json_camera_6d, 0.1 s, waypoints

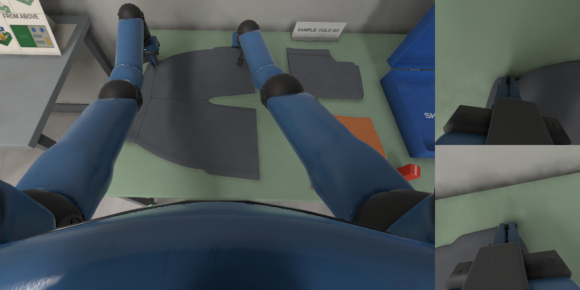R 108 -451 882, 1 -29 96, 100 1 -1, 9. L -277 -362 845, 0 21 98, 100 2 0, 7. Base. Head 0 66. Camera 639, 0 -41 -91
{"right": {"position": [0.108, -0.451, 0.882], "rotation": [0.011, -0.955, -0.295, 1.000, 0.014, -0.011], "gripper": 0.009}, "left": {"position": [-0.277, -0.362, 0.845], "rotation": [0.018, -0.977, 0.212, 1.000, 0.019, 0.001], "gripper": 0.007}, "base": [0.000, 0.000, 0.000], "head": [0.000, 1.148]}

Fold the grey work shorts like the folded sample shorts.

{"right": {"position": [0.106, -0.449, 0.885], "rotation": [0.013, -0.956, -0.293, 1.000, 0.016, -0.007], "gripper": 0.004}, "left": {"position": [-0.275, -0.360, 0.849], "rotation": [0.012, -0.977, 0.213, 1.000, 0.011, -0.009], "gripper": 0.007}, "base": [0.001, 0.000, 0.000], "head": [0.002, 1.146]}
